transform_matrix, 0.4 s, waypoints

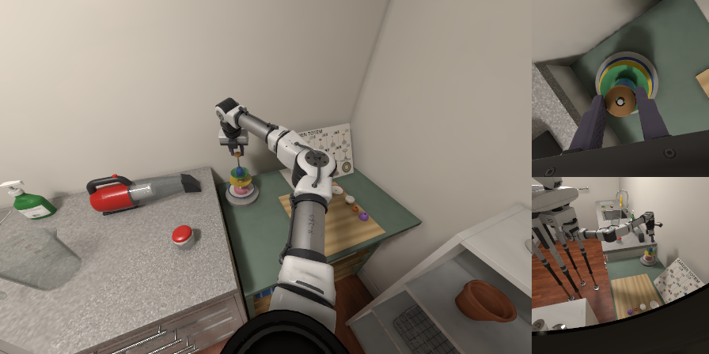R 872 298 271, 31 7 -95, 23 -97 0, 33. Base. Head 14 40. Camera 252 20 696, 74 18 -65, 23 -97 0
matrix: 0.922 0.227 0.315 0.872 0.216 -0.974 0.070 0.298 0.322 0.003 -0.947 0.271; gripper: 0.033
base: 0.000 0.000 0.000
head: 0.236 0.704

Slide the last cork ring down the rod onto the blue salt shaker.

matrix: 0.922 0.227 0.313 0.872 0.216 -0.974 0.071 0.299 0.321 0.003 -0.947 0.221; gripper: 0.000
